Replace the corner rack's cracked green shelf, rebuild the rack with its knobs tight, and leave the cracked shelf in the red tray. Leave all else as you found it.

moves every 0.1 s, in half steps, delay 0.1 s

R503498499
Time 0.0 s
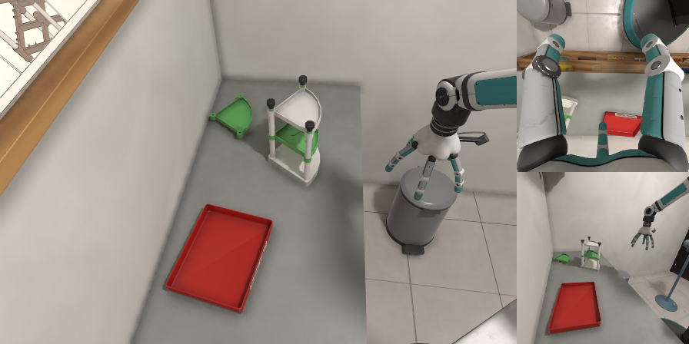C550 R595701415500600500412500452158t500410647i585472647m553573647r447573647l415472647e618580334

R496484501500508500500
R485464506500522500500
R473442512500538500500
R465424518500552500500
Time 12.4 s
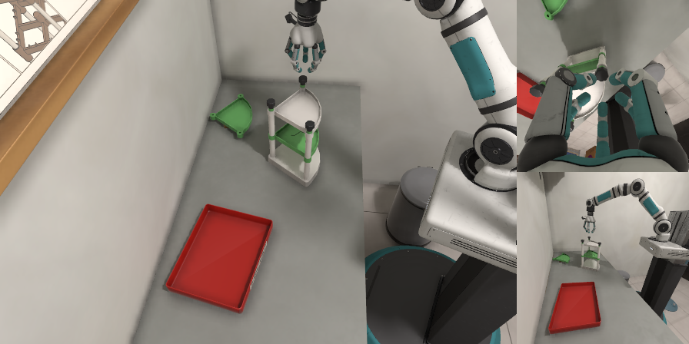C550 R525692525500600500592500460044t500470647i528491647m518524646r482524646l472491646e588599451

R497540504
R497554504
R498552501
R500544500
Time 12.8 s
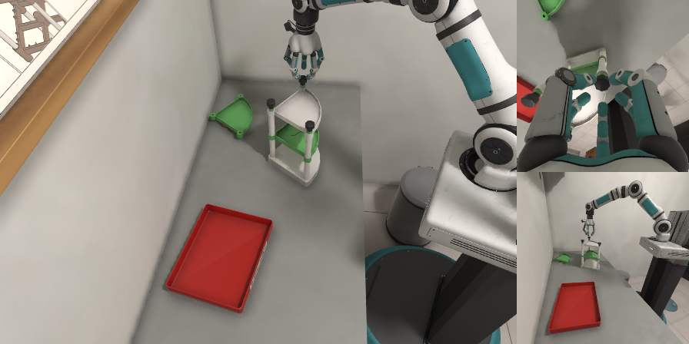C550 R524701526501600500592499460044t500470647i528491647m518524646r482524646l472491646e586602453

R502530499
R504516498
hold
hold
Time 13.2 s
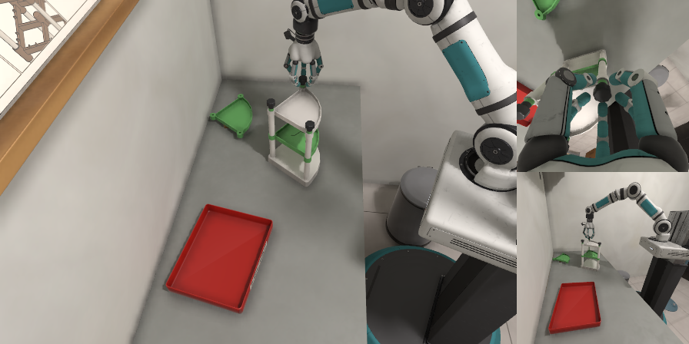C550 R524707526501600500592500460044t500470647i528491647m518524646r482524646l472491646e585604455

hold
Rt500504500i496501500m498498500r502498500l503501500
Rt500507500i493502500m496495500r504495500l506502500
Rt500510500i490503500m494492500r506493500l509503500
Rt500506500i495502500m496494500r506492500
Rt500506500i494502500m497496500r503496500l505502500
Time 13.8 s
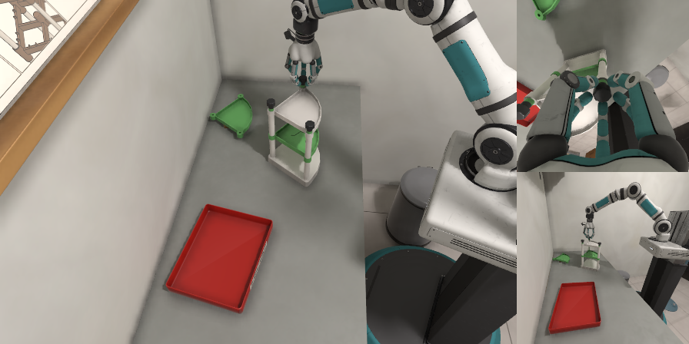C550 R524707526500600500592500460035t500475647i524492647m515521647r485521646l475492647e585604455

Rt500502499i498501499m499499499r500499499l501500499
Rt500508496i490503495m495493496r504494496l508503496
Rt500513493i483505490m490487491r509487491l516505491
Rt500515492i481506489m489485490r511485490l519506490
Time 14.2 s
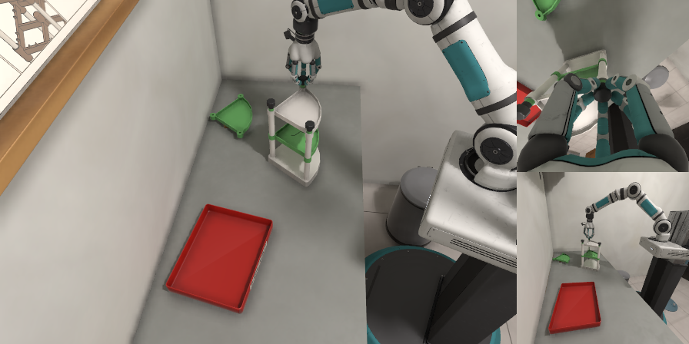C550 R524707526500600500592500460025t500479647i520494647m512516646r488517646l480494647e585604455

Rt500516491i479506488m489484489r512484489l520506488
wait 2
R502496499500458500500i480506488
R500496500500414500500
R500496500500396500500
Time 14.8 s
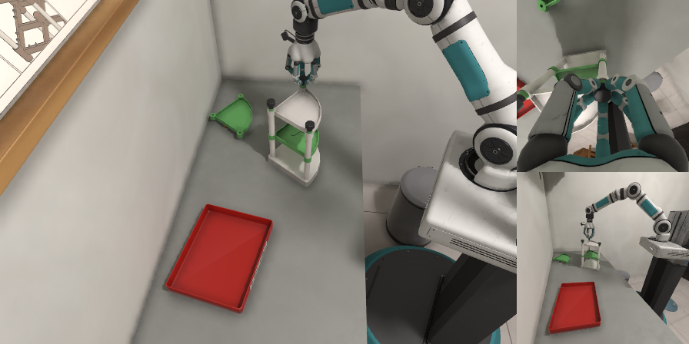C550 R524707526500600500598500480023t500480646i519494646m511515646r489516646l481494646e585604455

R500496500500396500500
R500496500500396500500
R502496499498396501500
R502496499498396501500
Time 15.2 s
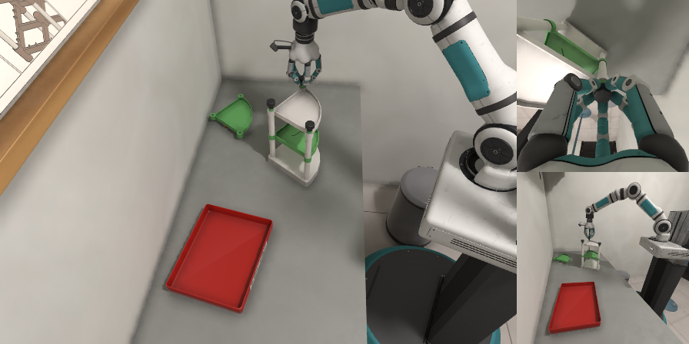C550 R524707526500600500584500555023t500480646i519494646m511516646r489516646l481494646e585604455

R502496499500396500500
R502496499500396500500
R502496499500396500500
R502496499500396500500
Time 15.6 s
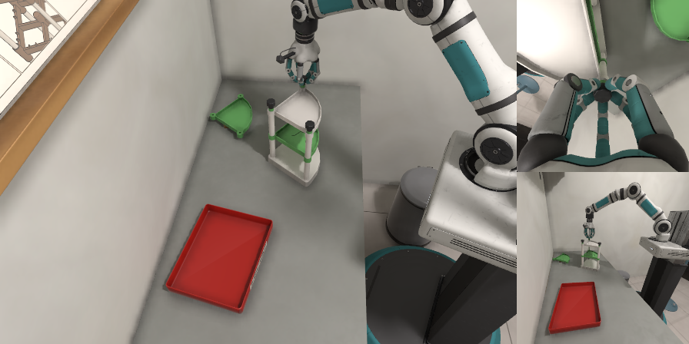C550 R523707526500600500521500598023t500480646i519494646m511516646r489516646l481494646e585604455

R502494499500396500500
R502494499500396500500
R502494499500396500500i479505487r511485489
R502494499500396500500
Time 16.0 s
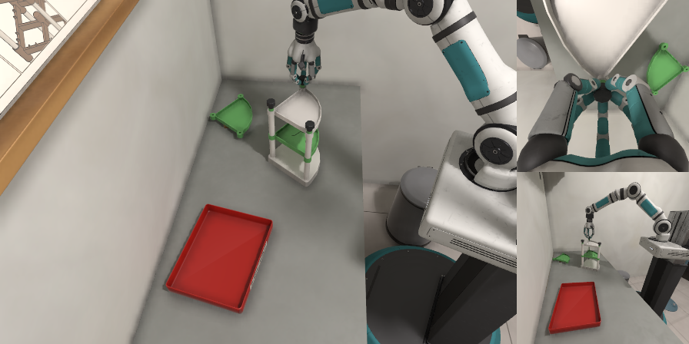C550 R523707526500600500454500589023t500480646i519494646m511516646r489516646l481494646e585604455

R502494499500396500500
R502494499500396500500
R502494499500396500500
R502494499500396500500
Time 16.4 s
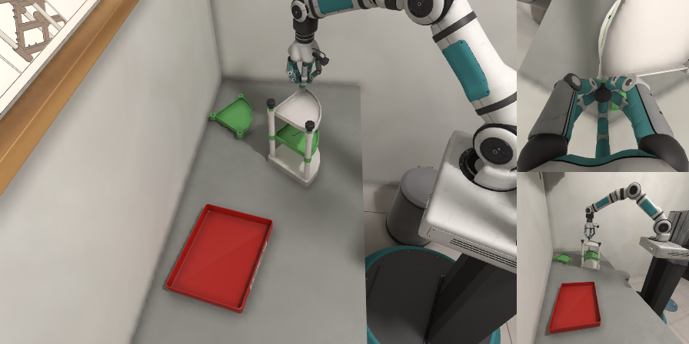C550 R523707526500600500402500522023t500480646i518494646m511515646r489516646l481494646e585604455

R502494499500396500500
R502494499500396500500
R502494499500396500500
R502494499500396500500
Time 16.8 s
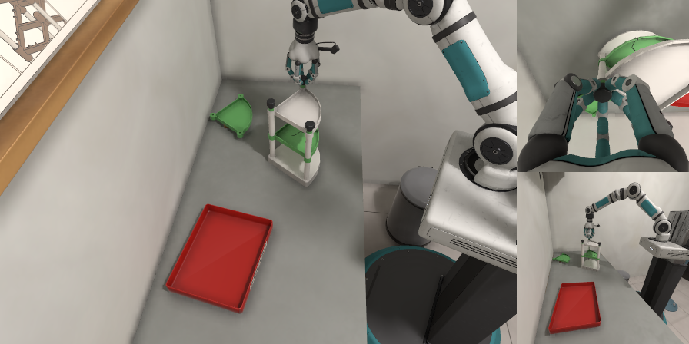C550 R523707526500600499415500447023t500480646i519494646m511516646r489516646l481494646e585604455

R502494499501396502500
R502494499501396502500
R500494500500396500500
R500494500500396500500
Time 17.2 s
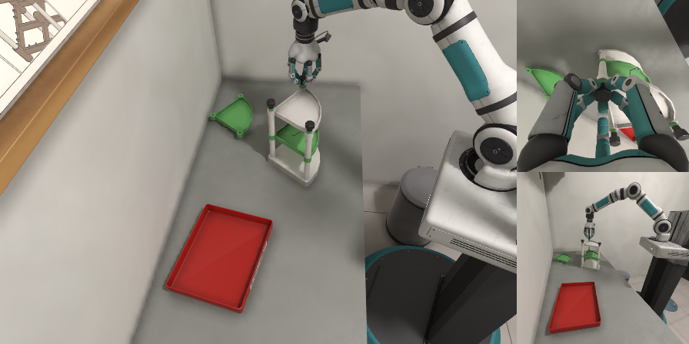C550 R524707526500600500477500403023t500480646i519494646m511516646r489516646l481494646e585604455

R500494500501416502500
R502494499501456502500
hold
hold
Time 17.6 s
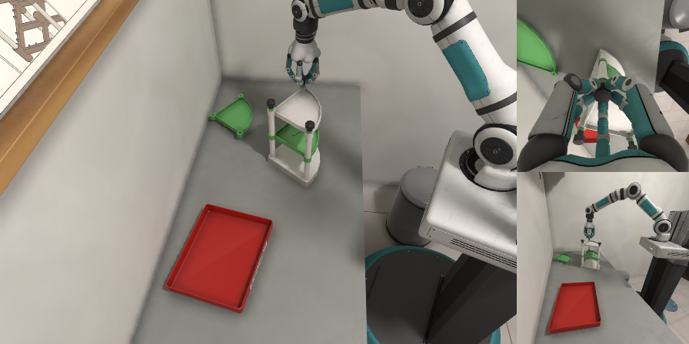C550 R524707526500600500525500403023t500480646i519494646m511516646r489516646l481494646e585604455

R502498499500500500500i479504488r511485490l520505489
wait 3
R502496499t500514493i481504489m491485491r510487491l518504490
R500494500t500506497i491502496m496493496r505494496l508502496
R500494500500502500500t500499500i500500501m499500500r500500501l500501500
R500494500500508500500i501500500m500501500r499500500l499500500
R502494499501544502500r499500500
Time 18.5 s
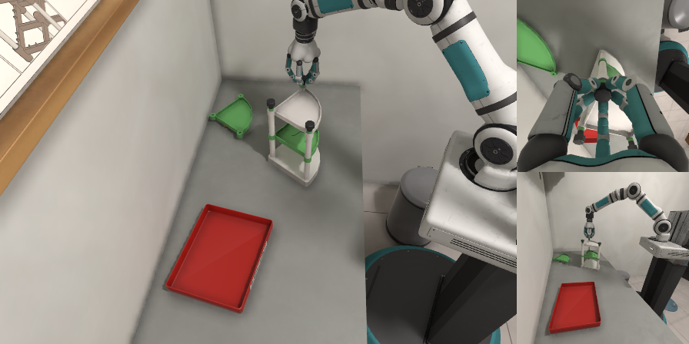C550 R523707526500600499524499403026t500479647i520494647m512517647r488517647l480494647e585605455

R502496499503582501500t500499500i500500499m500500499r499500499l499499500
R502498499500600500500t500498500i501500499m500501499r499501499l498499500
R501500497500604500500t500496500i504499499m502503499r498503499l496498500
R502500499500604500500i504499499
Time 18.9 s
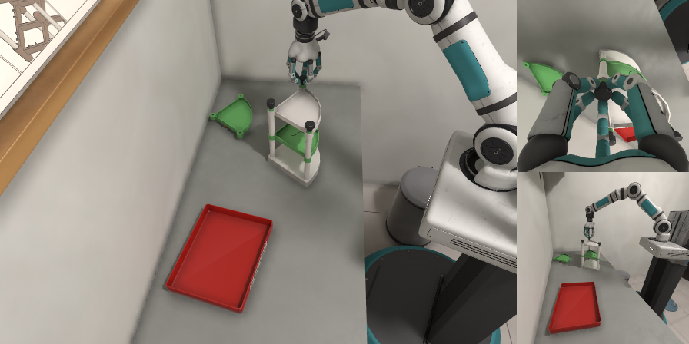C550 R523707526500600500465500406029t500477647i521493647m513518646r487518646l478494646e585604455

R502498499500604500500r499501500l498499500
R504498498500604500500t500499500m501501501r499501501
R502498499500604500500t500499500i501499501l499500500
R502498499500604500500
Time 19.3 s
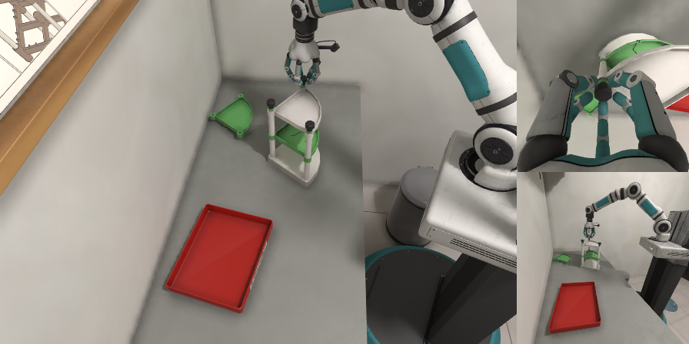C550 R523707526500600500409500458035t500475647i525492646m515521646r485520646l476492646e585604455

R502498499500602500500
R502498499500602500500
R502498499500604500500
R502498499501604502500m500501500
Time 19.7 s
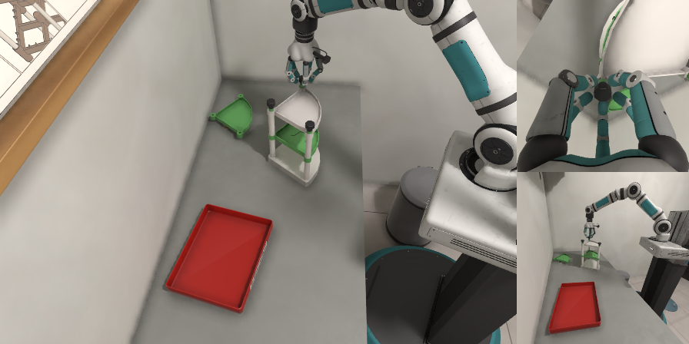C550 R523707526501600500406500533036t500474647i525492647m515521647r485521646l475492646e585604455

R502498499501604502500
R502498499500604500500
R502498499500604500500
R502498499500604500500
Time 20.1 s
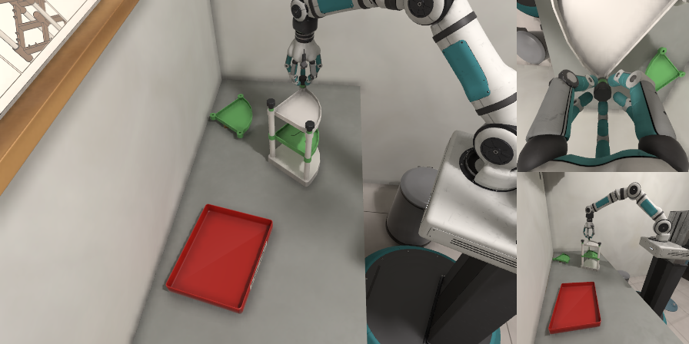C550 R523707526500600500457500590036t500474647i525492647m515522647r485521646l475492646e585604455

R502498499501604502500
R502498499501602502500
R502498499500602500500
R504498498500604500500
